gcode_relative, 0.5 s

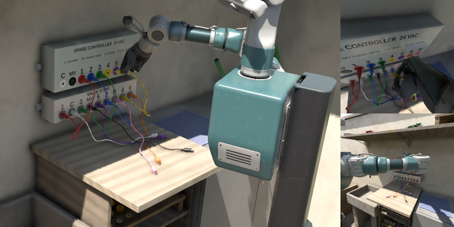R 607 -379 235, 27 42 -87, 58 -79 -21, 1, tips 18 36 106, 18 58 107, 7 46 62, -10 43 55, -22 42 51. Base. Camera -255 1251 864, 35 -86 -38, -91 -41 9

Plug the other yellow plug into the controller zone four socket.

G91 G1 X24.4 Y-9.8 Z-20.5 A0.7 B0.4 C-42.6 S0.0
